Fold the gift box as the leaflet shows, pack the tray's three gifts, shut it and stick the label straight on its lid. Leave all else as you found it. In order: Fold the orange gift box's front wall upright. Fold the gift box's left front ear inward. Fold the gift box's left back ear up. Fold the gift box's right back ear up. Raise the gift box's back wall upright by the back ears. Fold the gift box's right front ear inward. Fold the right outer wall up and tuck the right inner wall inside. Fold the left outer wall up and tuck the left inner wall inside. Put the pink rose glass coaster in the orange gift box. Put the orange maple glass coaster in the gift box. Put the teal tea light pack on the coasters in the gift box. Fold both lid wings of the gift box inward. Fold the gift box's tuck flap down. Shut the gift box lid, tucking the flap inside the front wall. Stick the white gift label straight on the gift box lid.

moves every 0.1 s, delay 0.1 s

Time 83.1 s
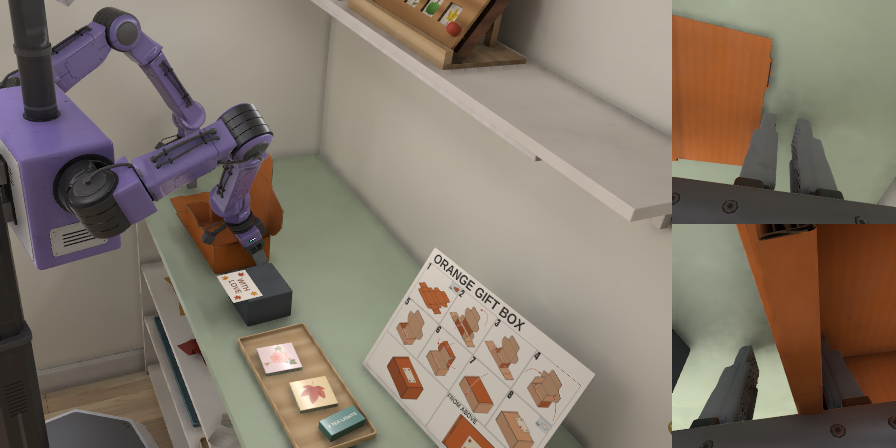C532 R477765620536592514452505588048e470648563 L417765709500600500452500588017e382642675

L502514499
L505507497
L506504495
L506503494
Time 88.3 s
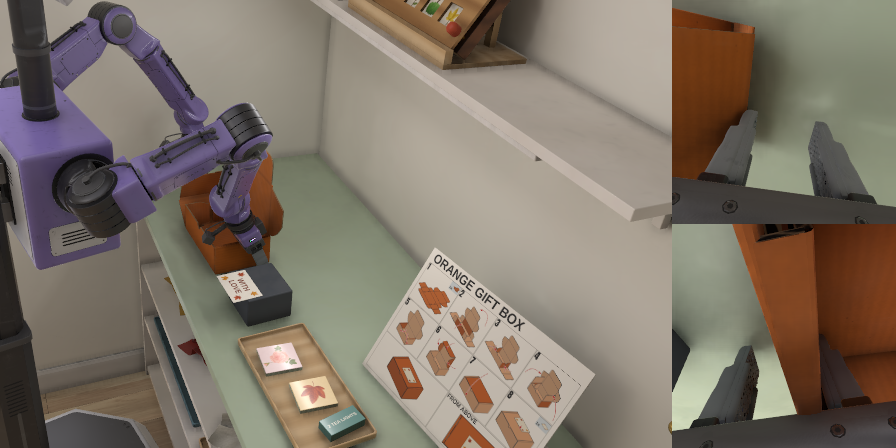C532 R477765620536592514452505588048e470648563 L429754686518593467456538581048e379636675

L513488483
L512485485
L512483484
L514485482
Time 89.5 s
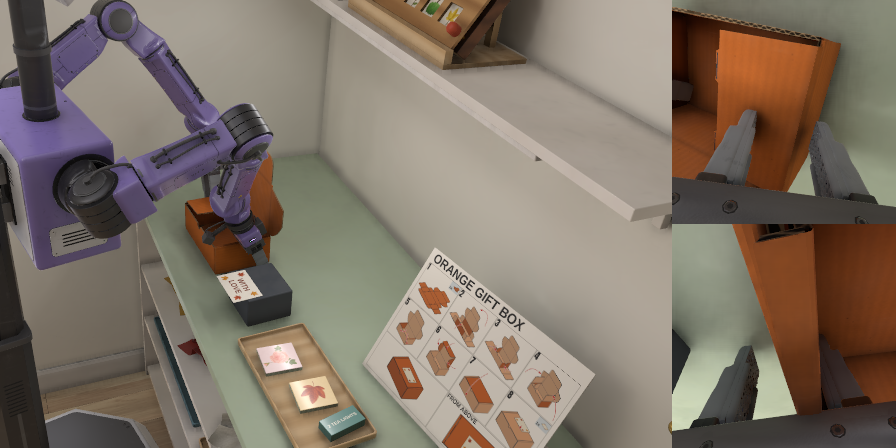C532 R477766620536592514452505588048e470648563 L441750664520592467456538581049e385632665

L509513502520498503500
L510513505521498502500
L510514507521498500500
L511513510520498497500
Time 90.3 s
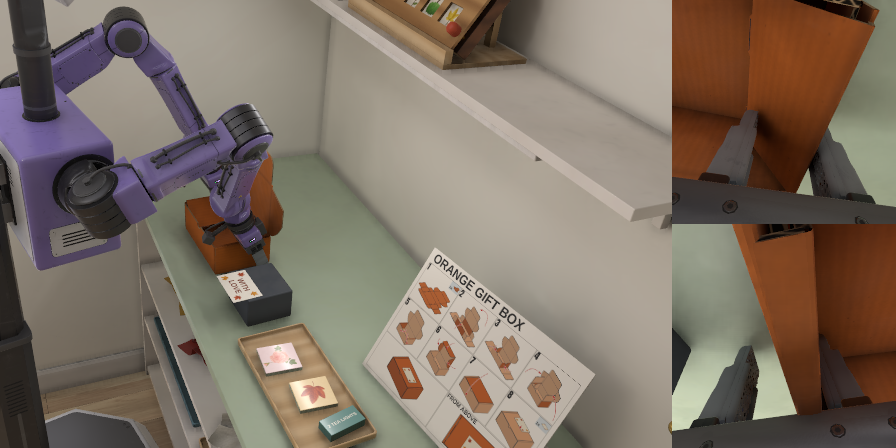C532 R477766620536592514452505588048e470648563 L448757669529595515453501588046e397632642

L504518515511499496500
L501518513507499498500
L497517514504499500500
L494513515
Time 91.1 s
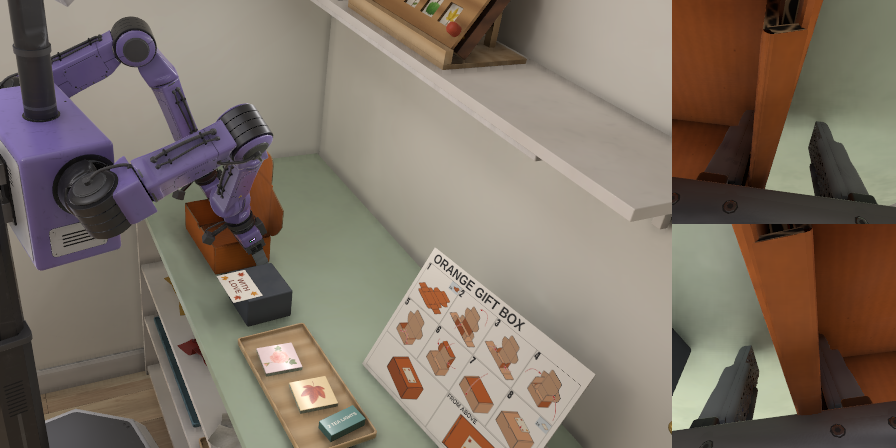C532 R477766620536592514453505588048e470648563 L446763677533591525452494587049e399637646

L497510510
L497515509500499501509
R503514499 L497519509
L497519508
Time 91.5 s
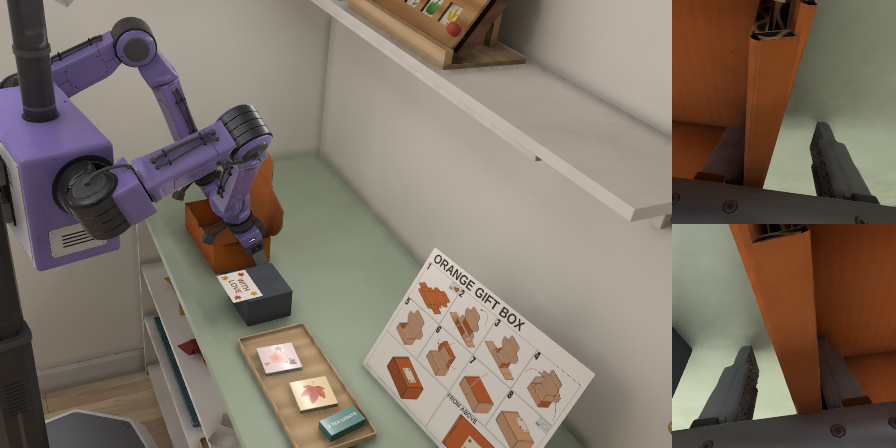C532 R477765620536592514453505588048e470649564 L446764677533591524451495587050e399638647

R503514500 L498518509
hold
hold
hold
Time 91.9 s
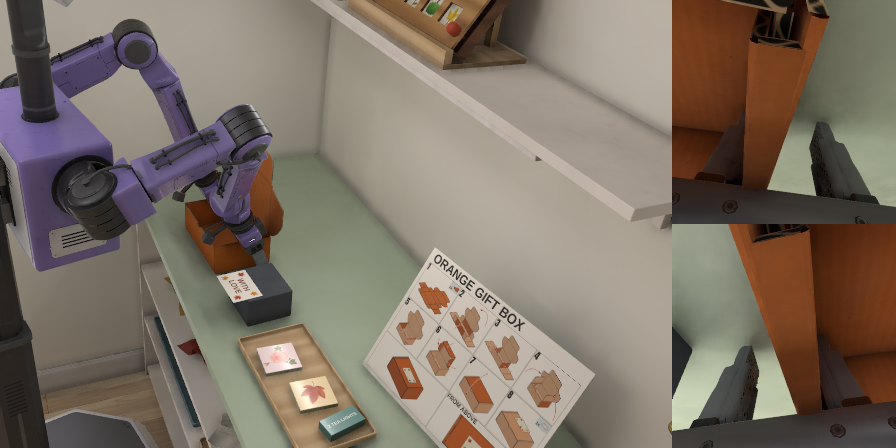C532 R477765620536592514453505588048e470649564 L446765677532592524451495587050e400639647

hold
L499514509
hold
hold
L498514508
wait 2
R502507501 L500506504
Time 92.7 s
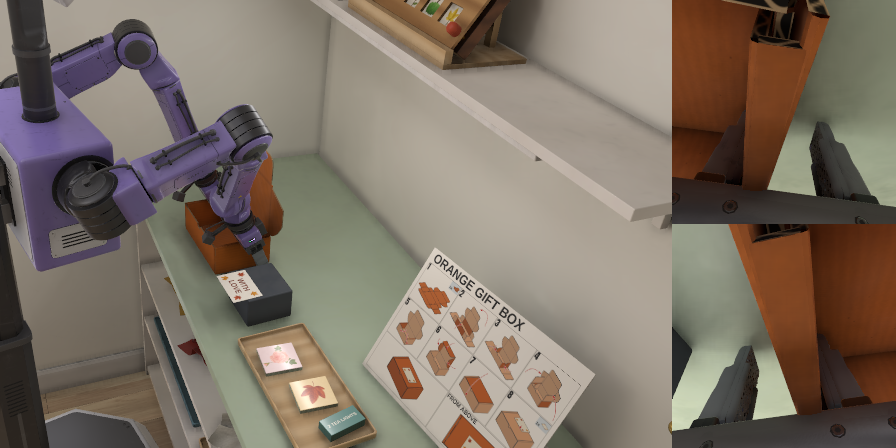C532 R477766620536592514453505588048e470649564 L446765677532592524451495587050e400639647

R501500503 L501499500
R497493505 L502492496
R493485507 L501484492
R488473502500500502500 L496473488497500503500
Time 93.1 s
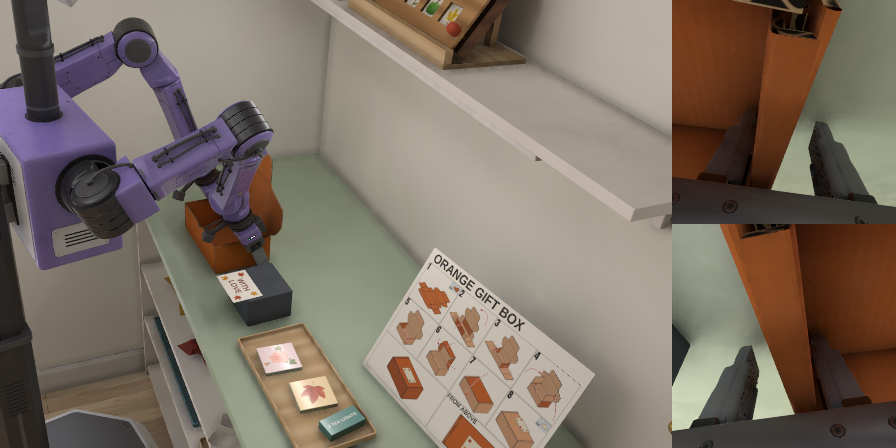C532 R477763622538592513453507588048e469646564 L446763676532591525451494587048e399636643

R485463495499499508500e504476476 L488463488493500506500
R484456490498499513500e509475464 L481458491490500509500
R484455487498499514500e510478459 L476458495488500510500
R493463475499501510500e508479456 L468462502488500512500
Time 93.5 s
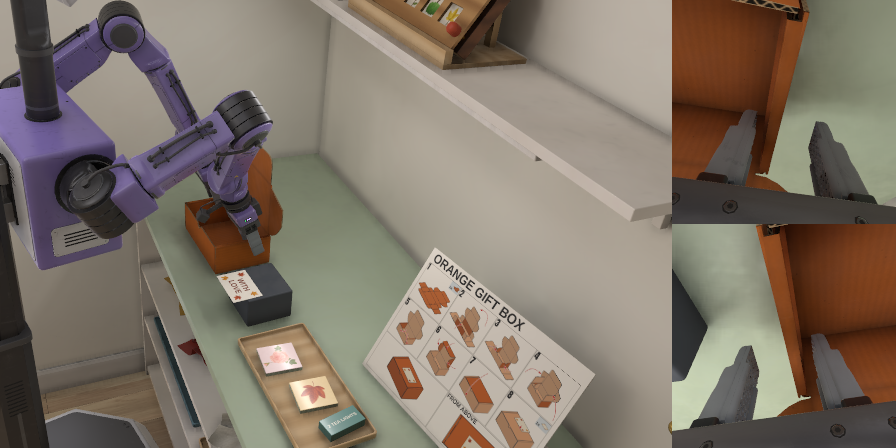C532 R471748619526596512452502587048e470637553 L440748672523596515451498587048e392624639

R503474460499502505500e507482451 L462468508489500513500
R512485448499503501500e507486447 L460475512491500513500
R516492442500503500500 L463481512492500512500
R518497439500503500500 L468486511494500510500
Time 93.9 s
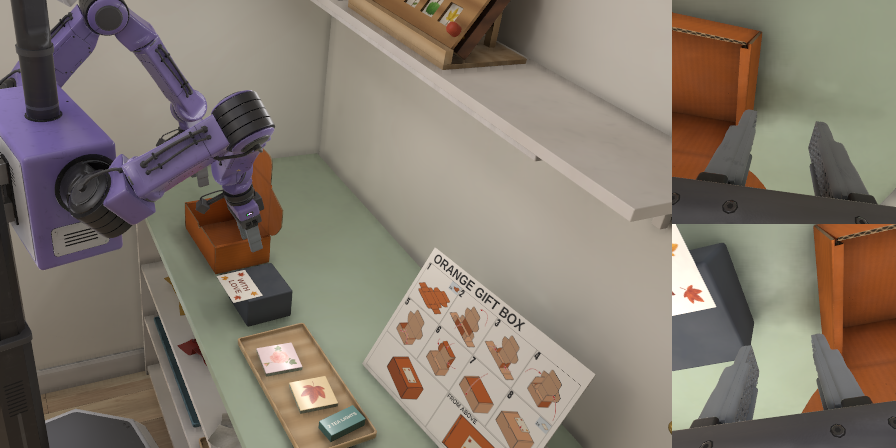C532 R474740602523597511454501589048e472631534 L427738677508600504451500587048e384617640

R518500439500503500500e502500438 L475489509495500508500
R518501439500503500500e498505435 L485493506497500505500
R518502439500504500500e494509432
R518501439e487512431 L498500500
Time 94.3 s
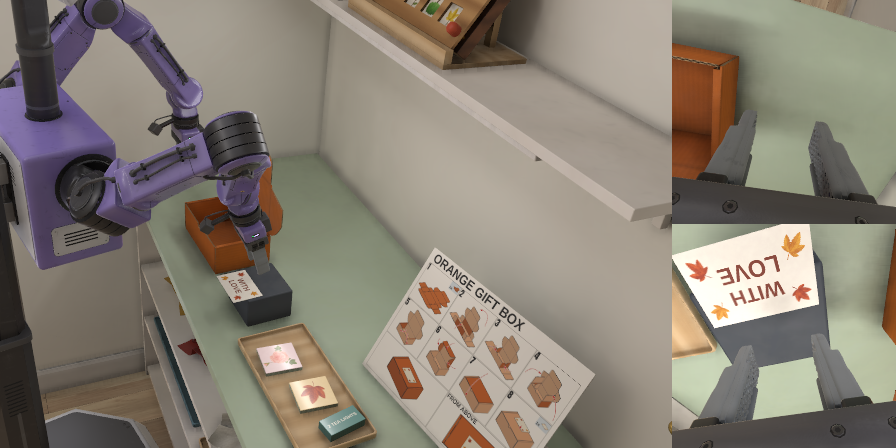C532 R480740579523597511458500591048e470632509 L420734679501600500451500587048e382615641

R517502441499503500500e482514433 L499501499500500501500
R514503447499503500500
R511505455e477501464
R510506459499502500500e475469500
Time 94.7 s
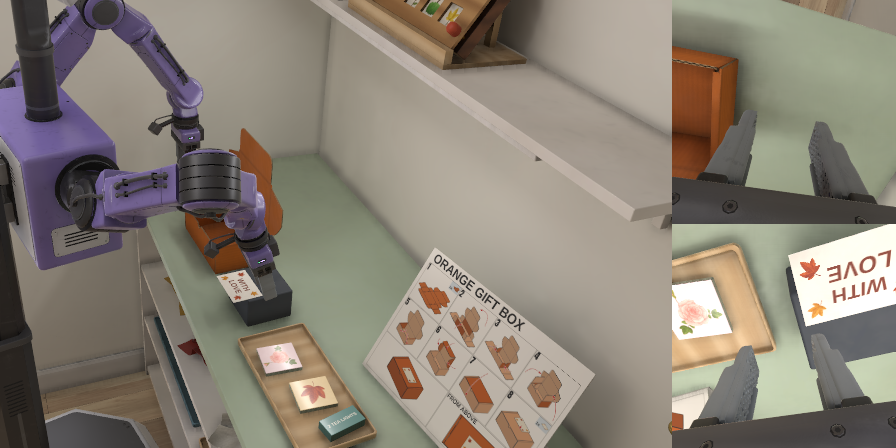C532 R485741558524597510461500592048e462636488 L420734679500600500451500587048e382615641

R512510455499503500500e475452525
R514512450500503500500e479456530
R513513453500503500500e487474521
R511512460e495486515
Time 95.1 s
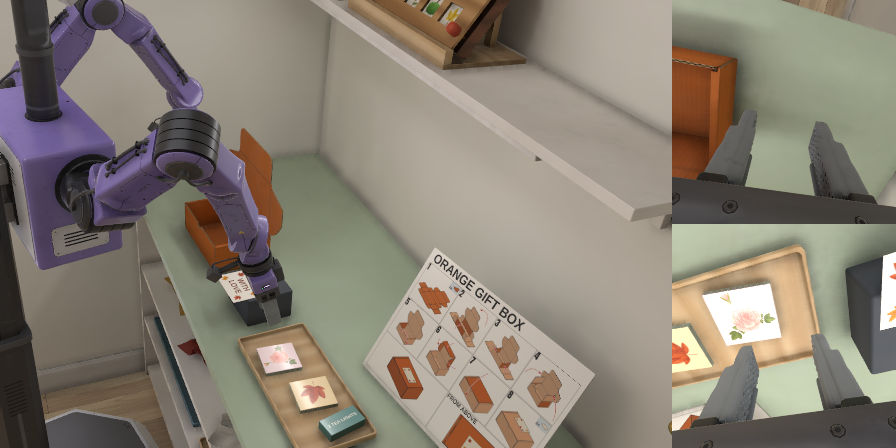C532 R489745541524597509464500593048e454621496 L420735680500600500451500587048e382615641

R507508475e499494510
R503504489499501500500e500497505
R500501498e500500502
hold
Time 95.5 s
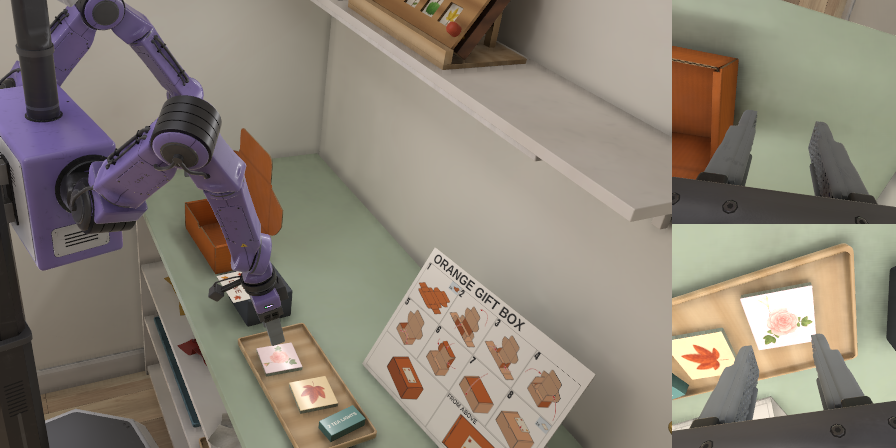C532 R491747534524597508465500594048e454619499 L420735679500600500451500587048e382616641

hold
hold
hold
R500500499 L500500500
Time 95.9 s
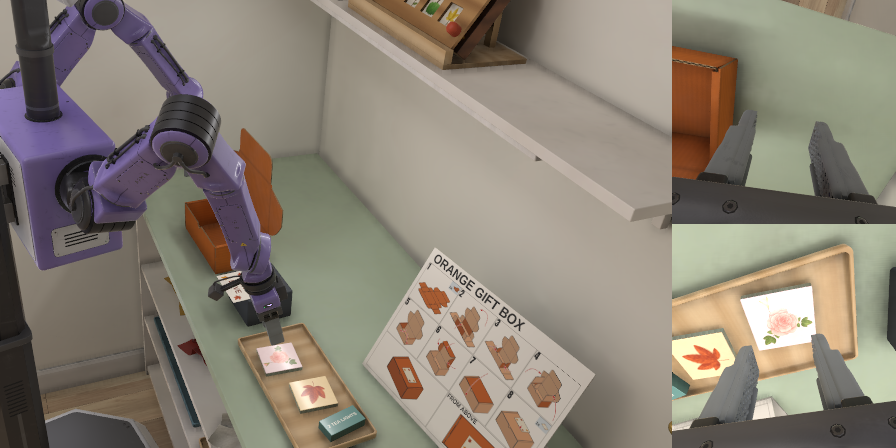C532 R491747534524597508466501594048e454619499 L420735679500600500451500587048e382616641

R499499498 L498499500
L498499499
hold
R500500499
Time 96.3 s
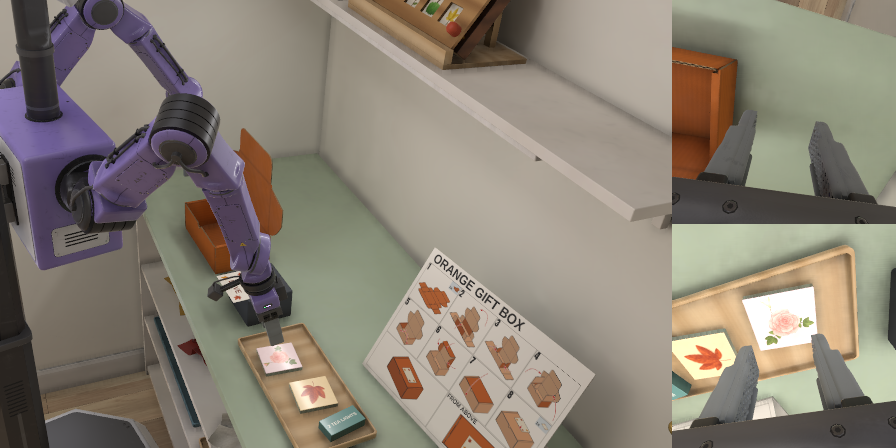C532 R490747534524597508465501594048e454619499 L419734679500600500451500587048e382615640

hold
hold
R504514502501500499540e514513496
R507528503501500499540e526526495
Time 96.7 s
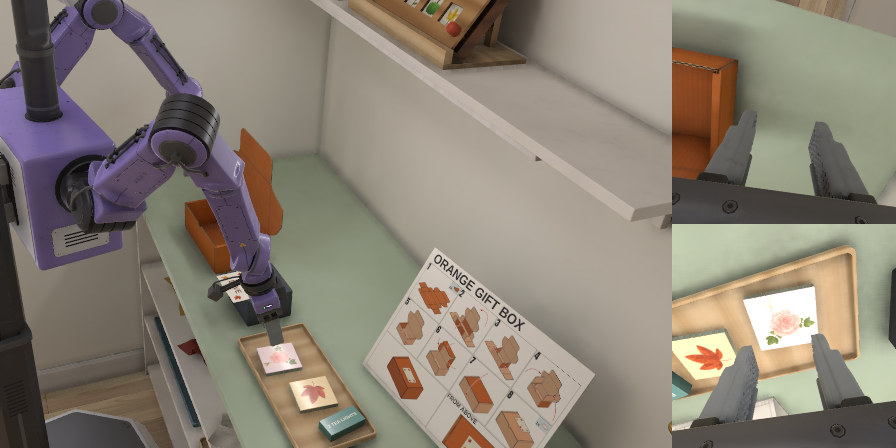C532 R491748534524597508466501594050e455620498 L419734679500600500451500587048e382615640

R509538504501500500540e532536493 L500500500
R510538503500500500512e528540489
R508532503e521536487
R505524502
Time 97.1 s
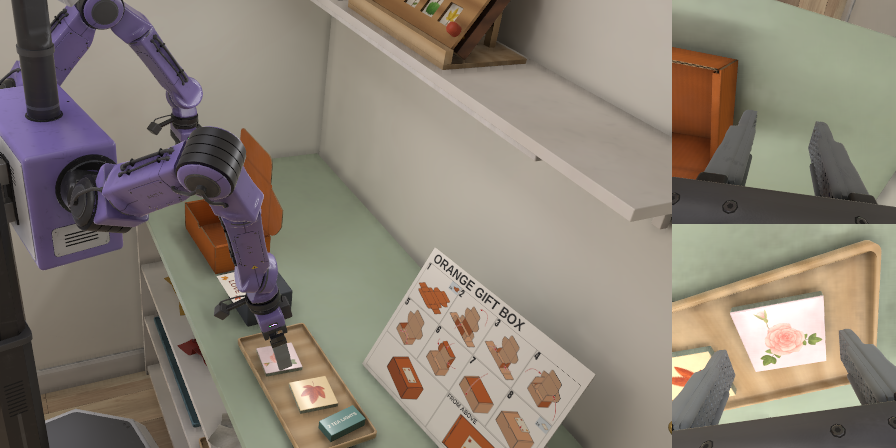C532 R494762535524597509465500594093e465634495 L420734679500600500451500587048e382615640

R502513502
R501505501
hold
hold
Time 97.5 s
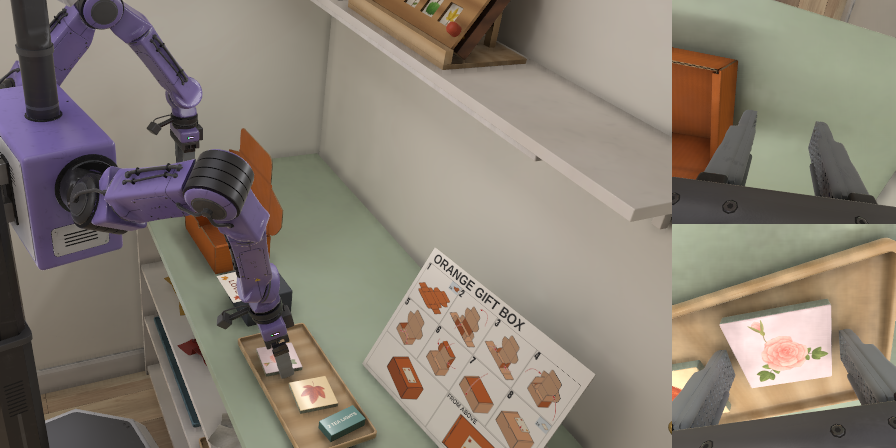C532 R495765536525596509465500594093e467638493 L419734679500600500451500587048e382615640

R500500500500500500460
R499500500500500500460
R499500500500500500460
R500500500500500500490
R500500500500500500490
R500500500500500500490
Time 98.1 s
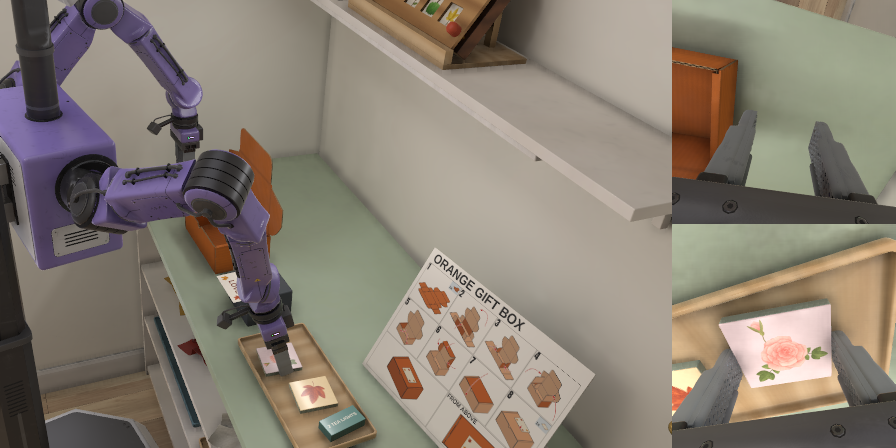C532 R495765536525596509465500594079e467638493 L419734679500600500451500587048e382615640

hold
Re498504493
Re496508485
R500497500e495506486
R500482501e493478510
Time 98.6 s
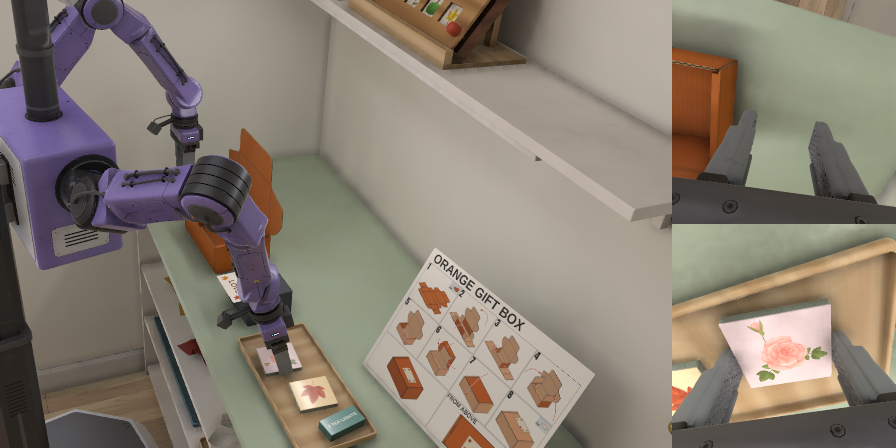C532 R495765535525597509466500594079e466640489 L419734679500600500451500587048e382615640

R499464503500498500500e485451534
R497454510500493500500e478437552
R494453518500487500500e472440565
R494462522500483500500e474454561
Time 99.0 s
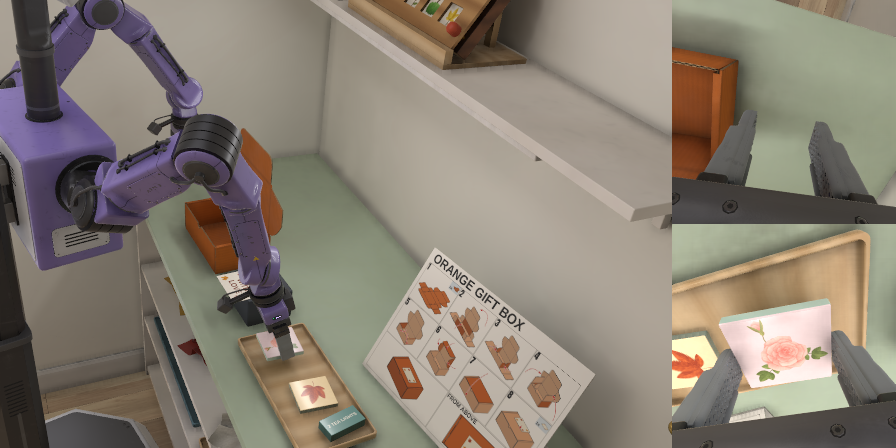C532 R494751538524597511458500591079e460621506 L419734679500600500451500587048e382615640

R495473521500482499500e481476523
R495480522500482499500e488496483
R493483524500481500500e494507462
R490486527500479501500e498509471
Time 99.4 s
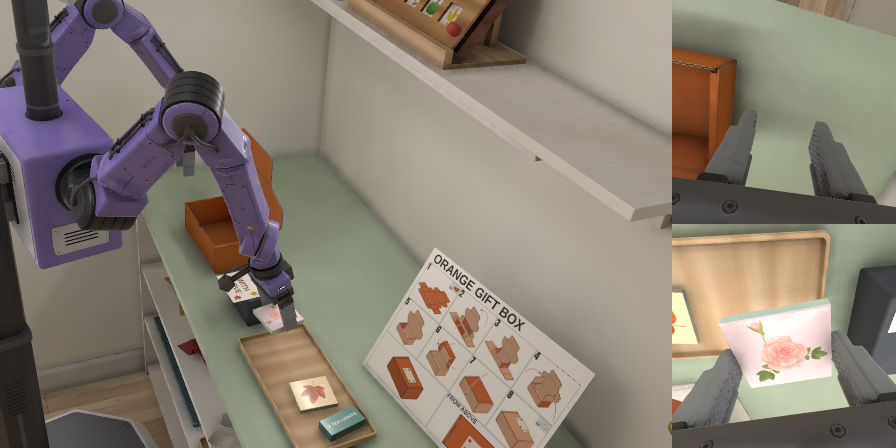C532 R492742547521597516438501579079e454616507 L420734679500600500451500587048e382615641

R488490531501478501500e503508485
R487494533500478500500e508509494
R486497534500478500500
R485500533500478500500
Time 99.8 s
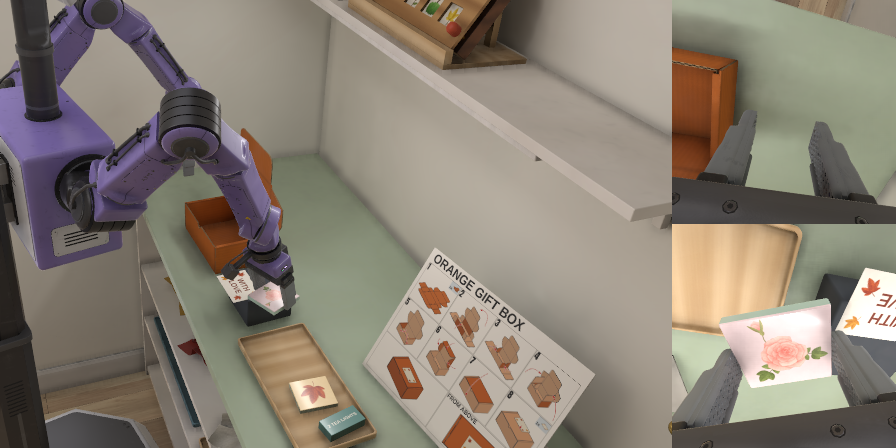C532 R488739559515597520418501558079e456619503 L419734679500600500451500587048e382615640

R485501533501478500500
R485500533501478500500
R485500534501479500500
R485500534500479500500e517515508
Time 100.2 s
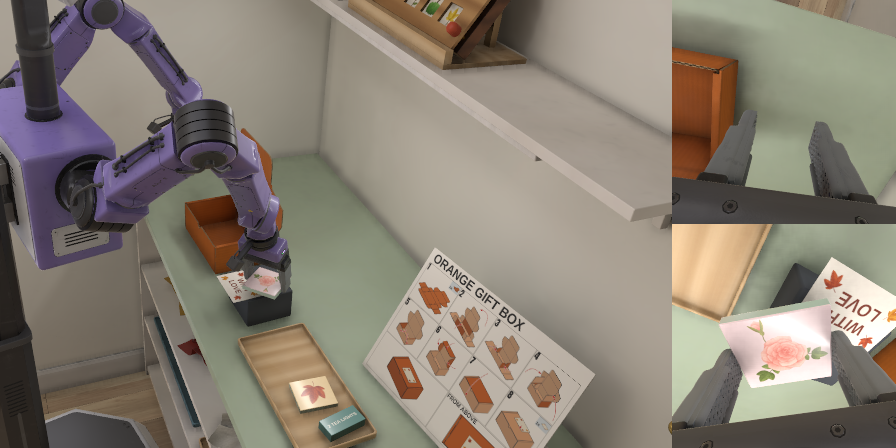C532 R483740572509597524405500533079e462623505 L419734679500600500451500587048e382615640

R485500533500479500500
R485500533501478500500
R485500533501478500500
R485500533501478500500
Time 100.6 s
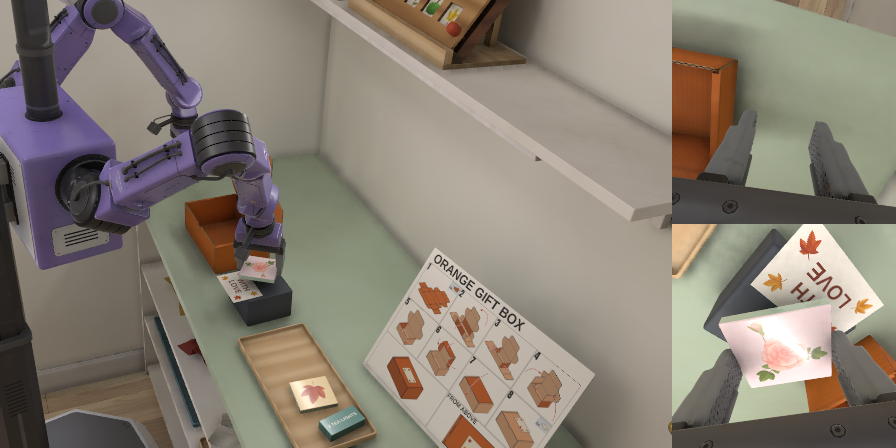C532 R478740584501597526400500505079e468629510 L420734679500600500451500587048e382615640

R485500533500479500500
R485500533500479500500
R485500534500479500500
R485500535501478500500e511516525
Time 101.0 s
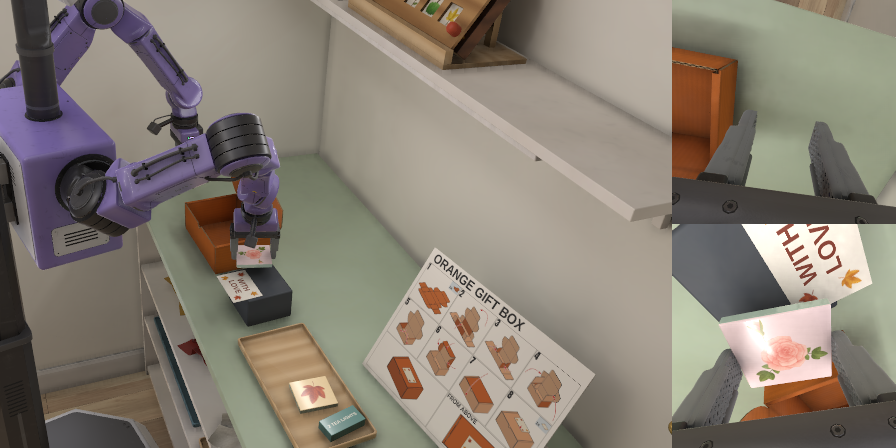C532 R473740597494597525403500477079e473633519 L419734679500600500451500587048e382615640

R483501537501478500500e510517529
R480501542501481500500
R476501548500487500500
R472501553500493500500
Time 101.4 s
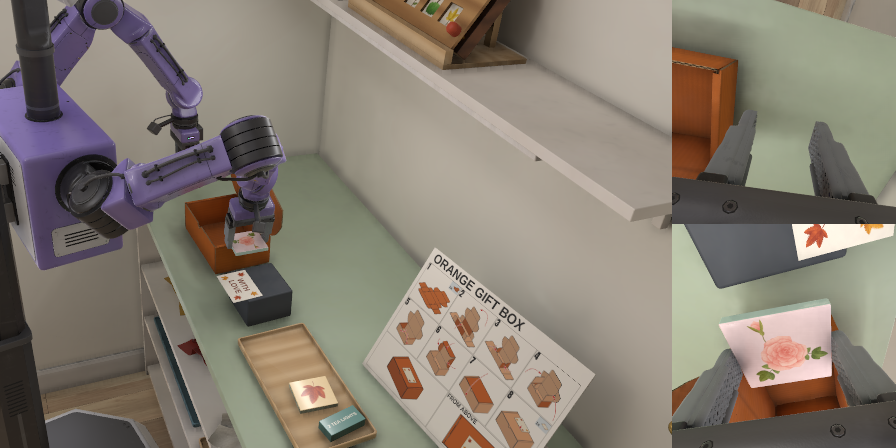C532 R466741613488597523411500454079e476638533 L420734679500600500451500587048e382615640

R470501555
R470501555
R471502554
R472503554
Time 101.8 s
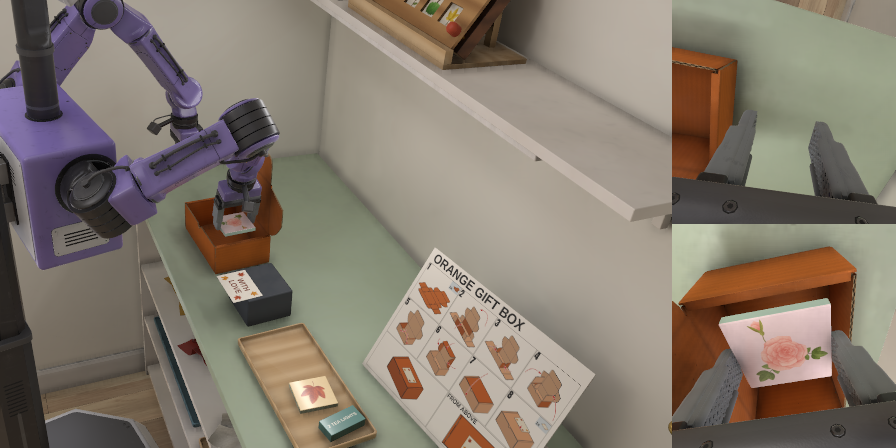C532 R456742634487597522413500451079e472640554 L419734679500600500451500587048e382615640

R472504554
R475513548
R482530534e486529535
R491544519
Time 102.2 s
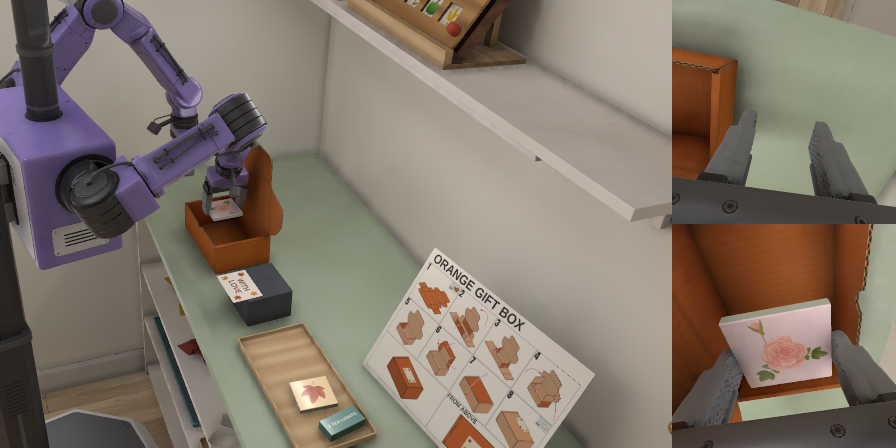C532 R447747652487597522413499451079e465647570 L419734679500600500451500587048e382615640

R498548507
R501543501
R502533499
R501522499
